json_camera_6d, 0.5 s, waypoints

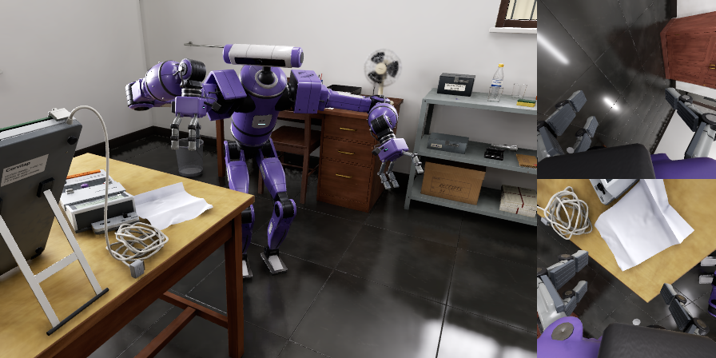R -255 -99 1268, -5 99 13, 10 -13 99, 128. L 530 7 1493, 31 91 -29, 50 -42 -76, 128. Camera 1376, 1 -92 -40
{"right": {"position": [-0.255, -0.099, 1.268], "rotation": [-0.994, -0.065, 0.090, 0.097, -0.126, 0.987], "gripper": 0.128}, "left": {"position": [0.530, 0.007, 1.493], "rotation": [0.807, -0.088, 0.584, 0.503, -0.415, -0.758], "gripper": 0.128}}

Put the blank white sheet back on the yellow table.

{"done": true}
